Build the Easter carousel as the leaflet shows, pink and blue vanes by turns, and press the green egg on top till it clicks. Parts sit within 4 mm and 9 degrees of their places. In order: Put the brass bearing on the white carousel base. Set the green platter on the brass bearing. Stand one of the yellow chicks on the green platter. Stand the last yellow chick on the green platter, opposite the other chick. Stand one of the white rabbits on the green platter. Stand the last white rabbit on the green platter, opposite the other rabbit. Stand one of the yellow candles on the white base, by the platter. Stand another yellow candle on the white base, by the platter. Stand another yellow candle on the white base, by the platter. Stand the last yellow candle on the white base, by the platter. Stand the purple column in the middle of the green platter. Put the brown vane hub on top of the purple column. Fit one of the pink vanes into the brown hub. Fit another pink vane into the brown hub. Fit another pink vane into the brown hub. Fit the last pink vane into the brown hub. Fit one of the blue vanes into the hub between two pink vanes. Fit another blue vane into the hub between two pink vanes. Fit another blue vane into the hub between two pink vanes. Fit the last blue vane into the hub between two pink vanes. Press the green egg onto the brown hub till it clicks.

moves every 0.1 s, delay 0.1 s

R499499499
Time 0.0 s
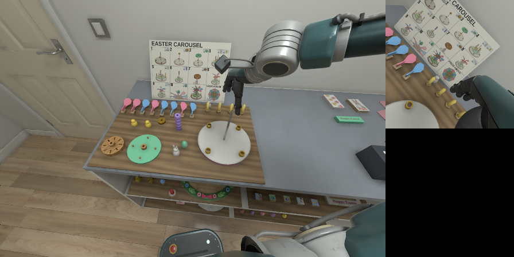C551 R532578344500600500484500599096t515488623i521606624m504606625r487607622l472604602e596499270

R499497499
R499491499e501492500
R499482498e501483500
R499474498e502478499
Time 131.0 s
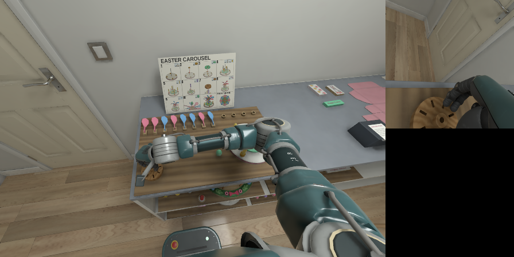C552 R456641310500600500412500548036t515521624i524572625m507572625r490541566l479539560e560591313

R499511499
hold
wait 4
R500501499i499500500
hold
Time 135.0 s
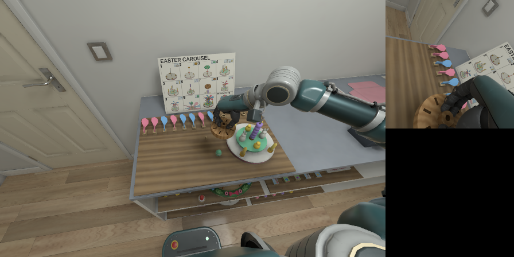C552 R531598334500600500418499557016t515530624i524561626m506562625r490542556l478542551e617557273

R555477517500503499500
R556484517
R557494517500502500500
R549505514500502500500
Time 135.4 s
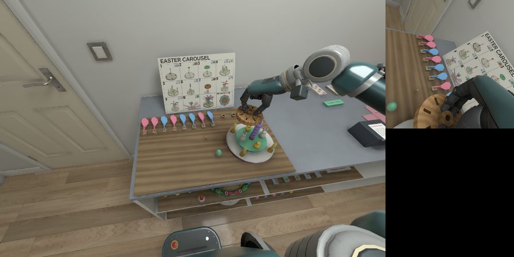C552 R554589341500600500420499560016t515530624i524561626m506562625r490542556l478542551e621555263

R534514509500502499500
R517515504
R505508501
hold
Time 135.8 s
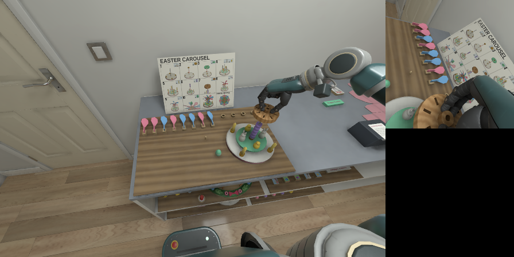C552 R570594346500600500421500562016t515530624i524561626m506562625r490542556l478542551e622554259

hold
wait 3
R498499498
hold
R498499498
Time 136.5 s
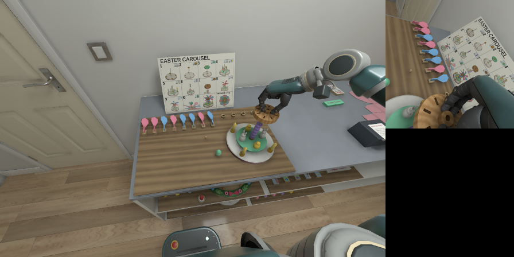C552 R570594346500600500421500562016t515530624i524561626m506562625r490542556l478542551e622554259

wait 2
R499499499
R499500499
R499502500
R499504499t502513497i498493498m499493497r500501500
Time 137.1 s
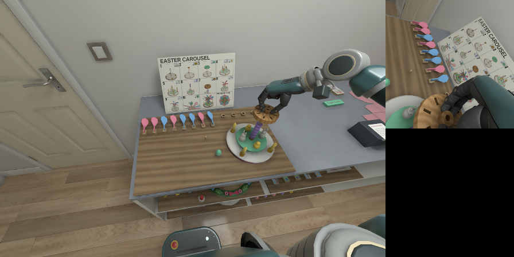C552 R570594346500600500421500562016t515530624i524561626m506562625r490542556l478542551e622554259

R499504499
R499504499
R499505499
R499504498
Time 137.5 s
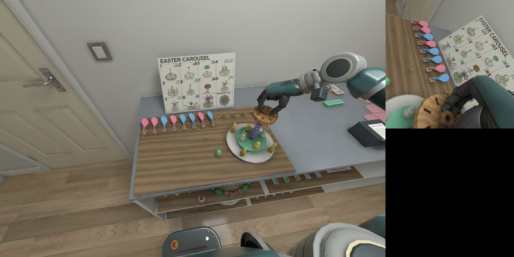C552 R570597346500600500421500562016t515530625i523561626m506561625r490543556l478542551e622555259

hold
hold
R499501499500501500500
R499512500500503500500
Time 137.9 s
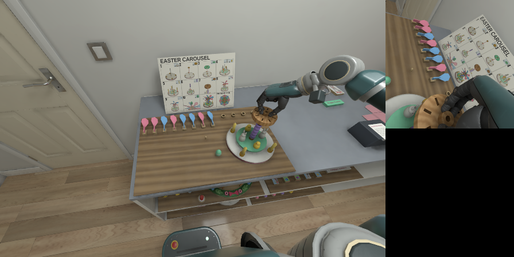C552 R570598346500600500421500562016t516530625i523560626m506561625r490543556l478542551e622555258

R498523500500505500500
R499524499500505500500
R499517499t500513496
R499508499
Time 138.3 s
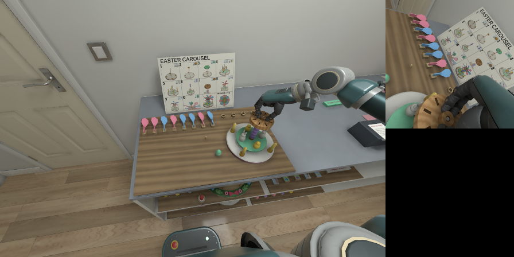C552 R570606346500600500425500567016t516530625i523560626m506561625r490543556l478542551e622555258

hold
hold
R499500499t500510497i500495498m500495498
R499500499500501500500t500503499i500498499m500498499
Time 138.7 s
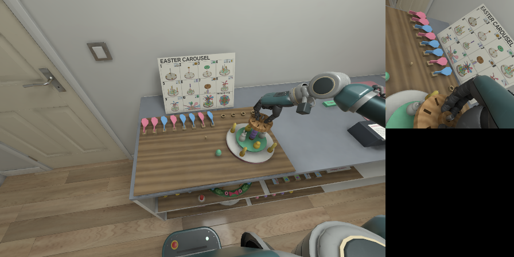C552 R570607347500600500425500567016t516530624i523560625m506561625r490543556l478542551e622555258

Rt500499500i500501500m500501500
Rt500499500i499502500
Rt500499500i499502500m500502500
Rt500498500i500503500m500503500
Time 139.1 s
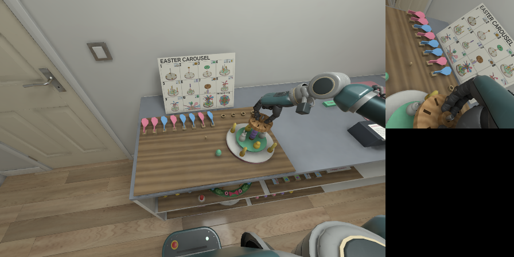C552 R570607347500600500426500567020t516528625i523562625m506563625r490543556l478542551e622555258

Rt500495500i500507500m500506500r500499501l500499501
Rt500493500i500507500m500506500r500499504
Ri500505500l501498505
Rt500496500i501502500r500499507l501499504
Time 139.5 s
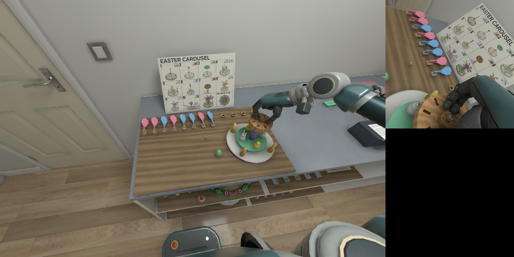C552 R570607347500600500426500567032t515522624i523569625m506569625r490542559l478540553e622555258

R499497499t499498500r500499505l501498504
R501488501t499500500r500499505l501499503
R501478505500499500500t500503500r500500502
R490473509500494500500l500500502
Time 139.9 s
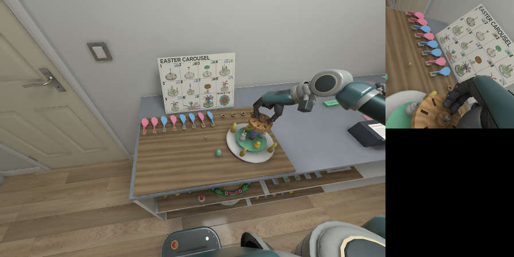C552 R570604347500600500426500567034t515521624i524570625m506570625r490540565l479538558e622555258

R476475513500489500500r500500501
R461493517500483500500e488505539
R453513520500480500500l500501501e482508545
R451527521501479499500e478512546
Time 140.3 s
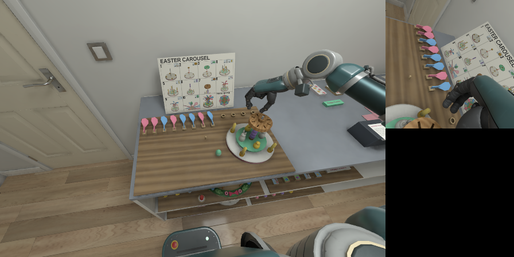C552 R557600355500600500413500549031t515523624i524570625m506570625r490540566l479539559e617558274

R452533520500479500500e475515544
R453534519501480500500e470515545
R453535519501480500500
R452535519501480500500
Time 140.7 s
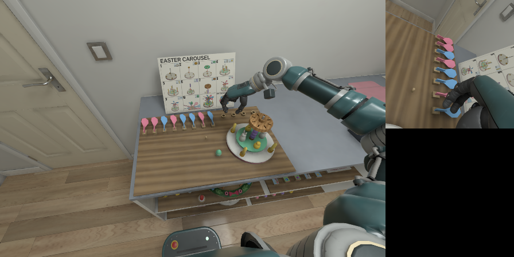C552 R537614363500600500402500521031t515523624i524570625m506570625r490540566l479539560e605564292

R453535519500480500500
R453534519500480500500
R456532518501481500500
R467530513501486500500
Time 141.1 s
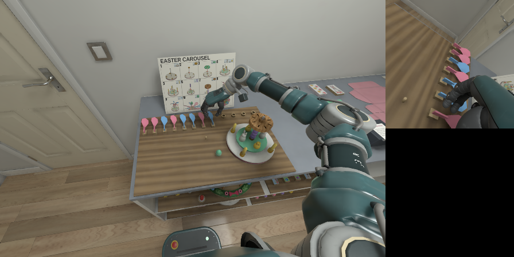C552 R518629372500600499400500492031t515523624i524570625m506570625r490540566l479539560e585573308

R481525507501492500500
R493515501
R498505499501499500500
hold
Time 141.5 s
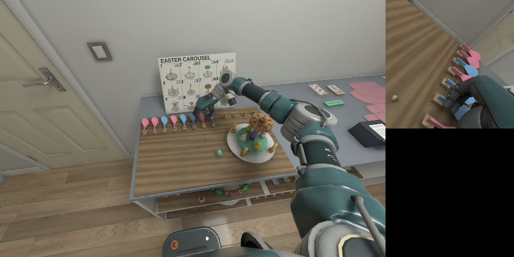C552 R514636374500600500401500485031t515523624i524570625m506570625r490540566l479539560e578577311

R499499499
R499499499t500503500i500497500m501498500
R499500499t500505500i500495500m501495500
Rt500505500i500495500e498497502
R498501499t500505500i500495500m500495500
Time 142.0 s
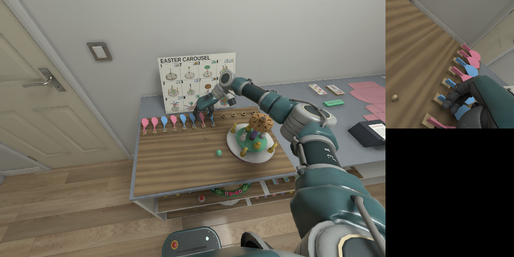C552 R514636374500600500401500485024t515527624i524566625m507566625r490540566l479539560e577576311

R498502499t500502500i500499500m500499500
R498508498t500506498i499497499m499497499r500500498l500500499
R499514499t500501500i500499500m500499500r500500499l501500500
R499517499500499500500t500504499i500497499m500497499r500500499l500500499
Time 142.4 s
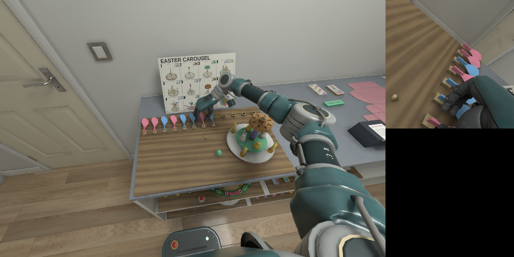C552 R513639374500600500401500485015t515532624i523562625m506563625r490540565l478539559e576578311

R499516498t500507498i500496499m500496499r500500497l500500497
R499510498t500499500i500501500m500500501r500500501l500500501
Ri500502501m500502501l500500501
hold
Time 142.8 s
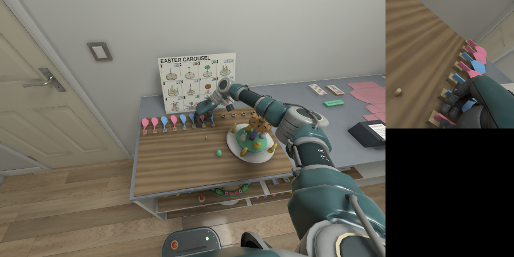C552 R513645374500600500401500484011t515535623i524561625m506561625r490540565l479539559e575580311

Rt500498501
hold
hold
R500499499
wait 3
Rt500505500i500495500m500495500
hold
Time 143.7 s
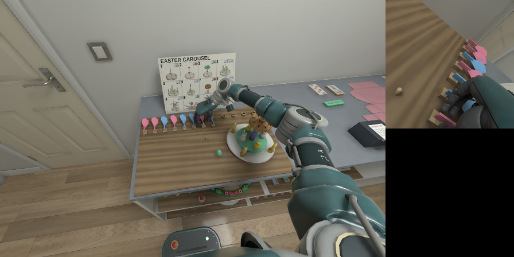C552 R513645374500600500401500484014t515533624i524561625m506561625r490540566l478539559e575580311

Rt500505500i500495500m500495500
Rt500504500i500495500m500495500
Rt500504500i500495500m500495500
Rt500504500i500494500m500495500
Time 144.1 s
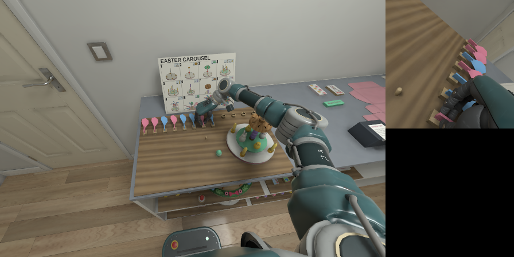C552 R513645374500600500401500484002t515538625i524555626m506555626r490540566l478539559e575580311

R499494499t500503499i500498499m500499499
R499486499t500507497i499497498m500498498r500500498l501500499
R504475496500505500500t501508497r500500497l501500497
R512465492500514500500t501509498i499496499m499496499r500500497
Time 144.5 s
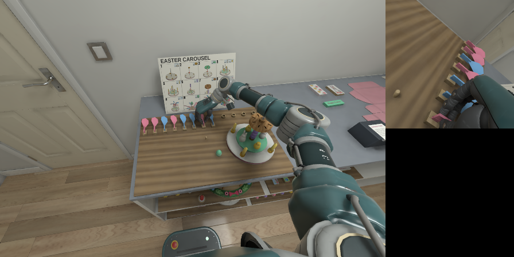C552 R513641374500600500401500485001t515538624i524554625m507554625r490540565l479539559e576579311

R524458487501525500500t501508498r500500497l501500497e548478477
R534457481501535501500m499495498r500500497e559472464
R540458477500542501500r500500497l500500498
R540458476500544502500
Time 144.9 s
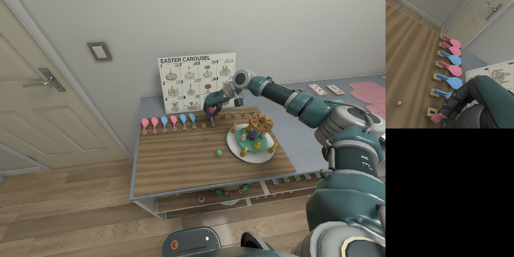C552 R525624368500600501403499524000t515539625i524554626m506554626r490540561l479539555e594570302

R539458477500544502500m500496498r500501498l500501498
R539458477500544501500
R539458477500544500500
R539458478500544500500r500501499l500501499
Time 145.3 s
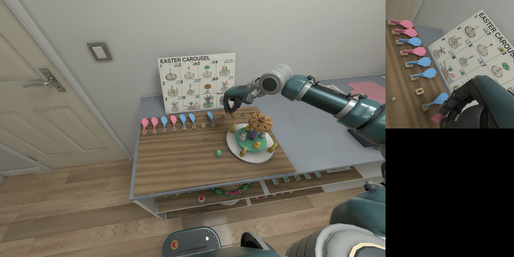C552 R544605358499600503442497582000t515539625i524554626m506554625r490541559l479540553e615558278

R539458478501545500500
R540457478501545500500
R540464477500544500500
R540475477500544499500
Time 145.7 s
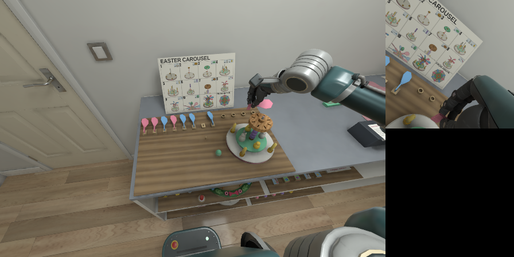C552 R561588350500600505502495600000t515539625i524554626m506554625r490542558l479541552e620554266

R538497479500543499500
R535524481499539499500
R527540485499530499500
R517539489499519499500
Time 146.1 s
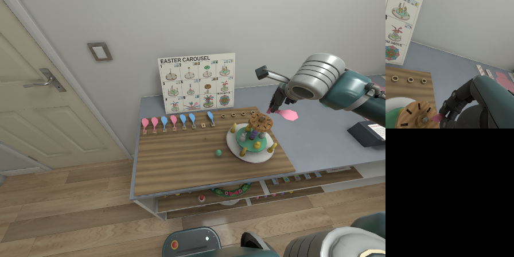C552 R576594342503600505553494584000t515539625i524554626m506554625r490542558l479541552e621555262

R507526494499510499500
R502512497499504499500
hold
hold
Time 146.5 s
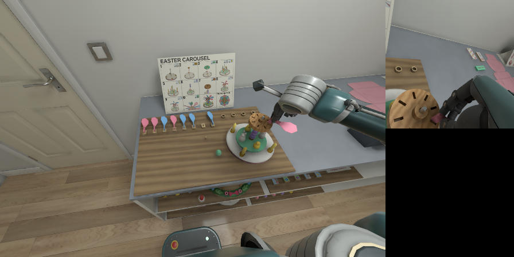C552 R578601341504600504561494579000t515539625i524554626m506554625r490542558l479541552e621555262

hold
R499500498
R500502498500499499500
R501504497500498498500
R500505498
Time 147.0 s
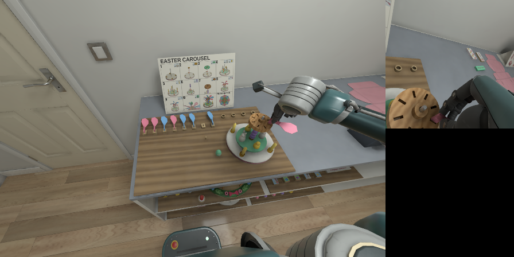C552 R578602341505600504560494580000t515539625i524554626m506554625r490542558l479541552e621555262

R499505498
R499504499i498495498r499501499
R499503499
R499504499
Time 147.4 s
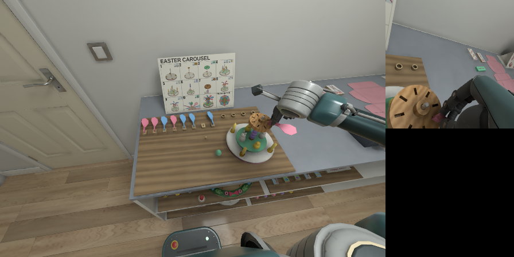C552 R578604341506600504559493580000t515539625i524553626m506554625r490542558l478541552e621556261

R499505499
R499505499
R499503498
hold
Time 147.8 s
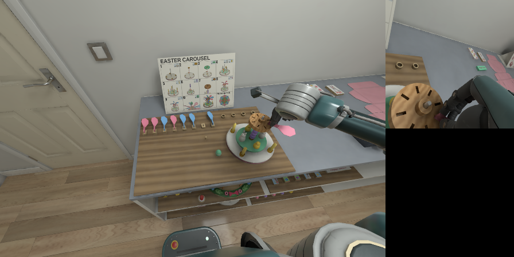C552 R578607340506600504559494580000t515539625i523554626m506554625r490542557l478541552e621556261

hold
R499499499
Rt501507498m500497499
Rt500503499i500498499m500499499
Rt500499500i500501500m500501500
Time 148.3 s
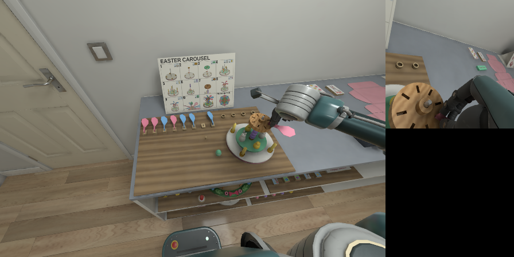C552 R578607340506600504559494580000t515539625i523554626m506554626r490542557l478541552e621556261

Rt500499500i500501500
Rt500499500i500502500m500502500
Rt500498500i500502500m500502500
Rt500496500i500504500m500504500
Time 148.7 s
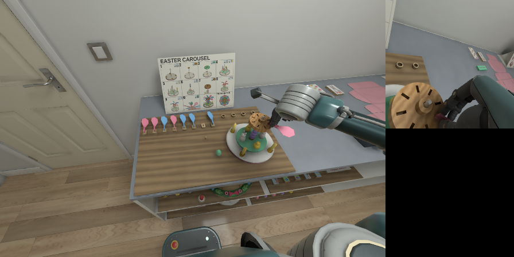C552 R578607340506600504559494580003t515537625i523555626m506556626r490542557l478541552e621556261

Rt500494500i500507500m500506500r500498503l500498502
Rt500496500r500498504l501498503
Ri500503500r501497504l500499506
Rr500500505
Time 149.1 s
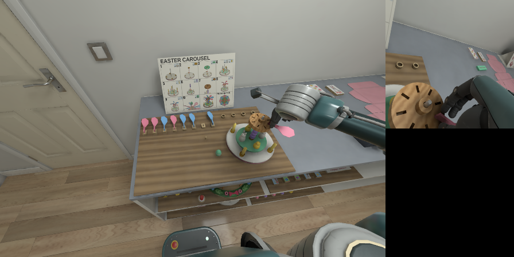C552 R578607340506600504559493580015t515532625i523562626m506562626r490540561l479539555e621556261

Rl500500503
R499499499r500501503
R499492499l501500501
R498483499r500500501
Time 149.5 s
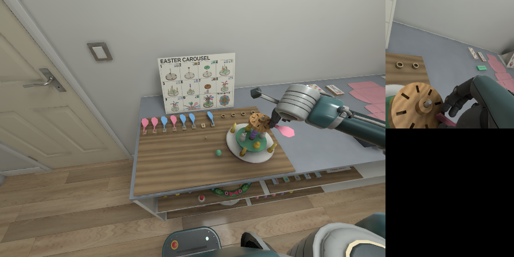C552 R578606340506600504559494580016t515531625i523562626m506562626r490540565l478539559e621556261

R489476501500494500500
R476475505500485501500
R460483510500474501500
R448495513499466501500
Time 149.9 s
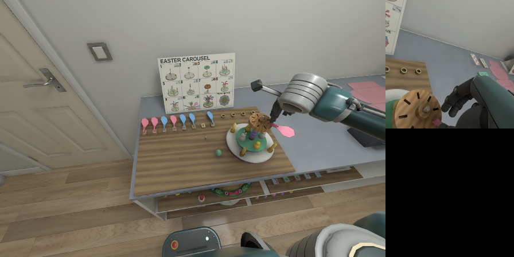C552 R574598342505600504551494586016t515531625i523562626m506562626r490540566l479539559e621555263

R442508515499463501500e493501522
R442516515500463501500e491501524
R443521514500463501500
R444523513499463501500
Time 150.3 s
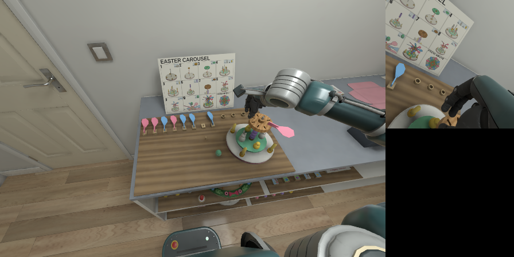C552 R549601349502600505497495600016t515531625i523562626m506562626r490540566l479539559e616557275

R444524513499463501500
R444524514499464500500
R444524514499464500500
R444524514499463500500e469510538
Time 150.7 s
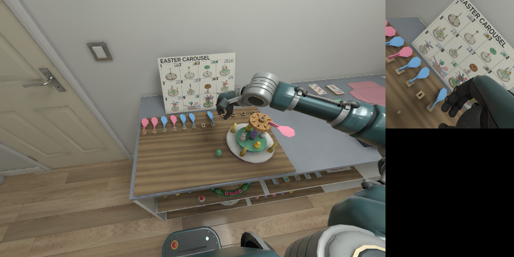C552 R526610355500600503447498585016t515531625i523562626m506562626r490540566l479539559e607561290

R444525514500463501500e465509538
R443524515500464501500e458513539
R444524514499464500500
R443523514499463500500
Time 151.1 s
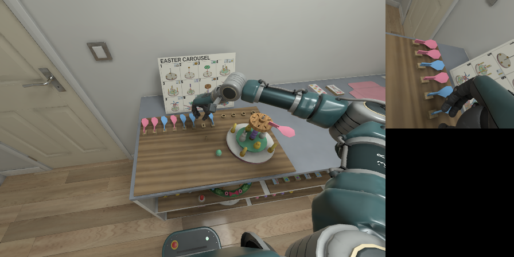C552 R503620361499600501411499547016t515531625i523562626m506562626r490540566l479539559e589566306

R444524514500464500500
R445523513501464499500
R456523509501471499500
R471523505501481500500
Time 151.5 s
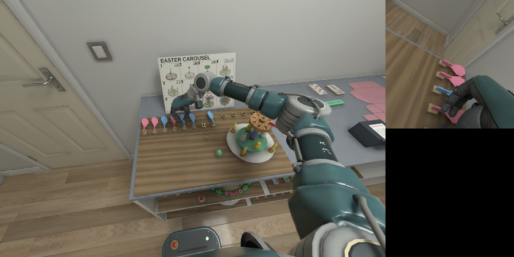C552 R480630367500600500400500497016t515531625i523562626m506562626r490540566l479539559e562575318

R488517502501491500500
R496507500
hold
hold
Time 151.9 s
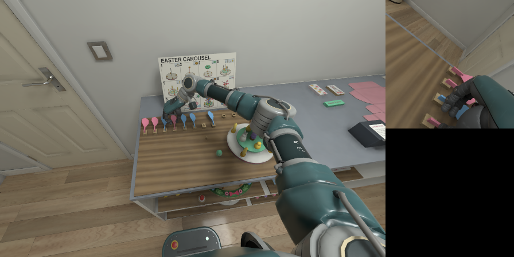C552 R476636368500600500401500485016t515531625i523562626m506562626r490540566l479539559e557577318

R499508499500500500500
R498516499e494505499
R499520499
R499517499
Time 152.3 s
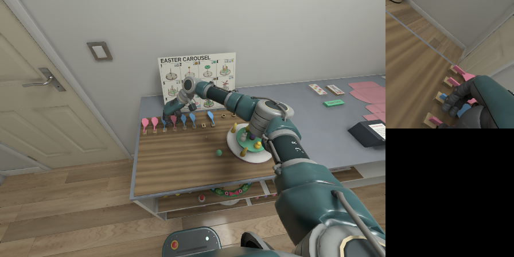C552 R475640368500600500401500485016t515531625i523562626m506562626r490540566l479539559e555579318

R499511498
R499503499
hold
hold
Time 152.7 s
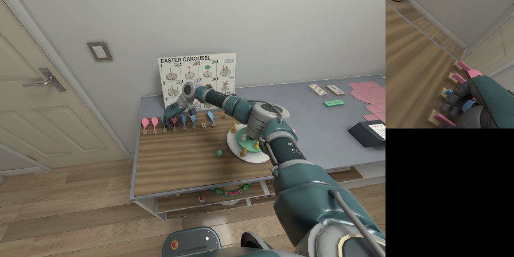C552 R475644368500600500401500485016t515531625i523562626m506562626r490540566l479539559e554581318

Rt500504500i500496500m500497500
Rt500506500i500494500m500494500
Rt500506500i500494500
Rt500506500i500494500m500494500
Rt500506500i500494500m500494500
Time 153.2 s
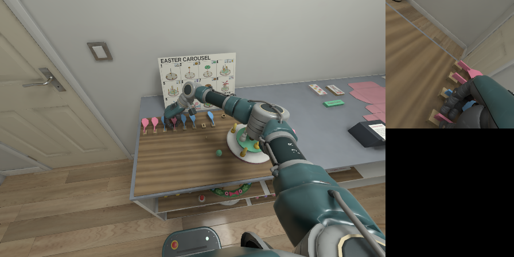C552 R475644368500600500401500485004t515537625i523556626m506557626r490540566l479539559e554581318

Rm500496499
Rt501506497i499497498m500498498r500500499
Rt501509496i499497498m500498498r500500497l500500497
R499498498
